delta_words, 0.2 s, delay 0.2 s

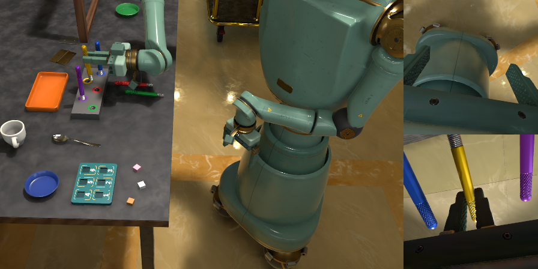R -288 787 1066, -100 6 7, -7 1 -100, 13. L 195 1047 942, 0 100 0, -65 0 76, 110. Camera 1712, 5 72 70, 100 -7 0

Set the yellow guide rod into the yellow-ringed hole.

R left 10 down 2 away 10 tipleft 3 close 13 L right 0
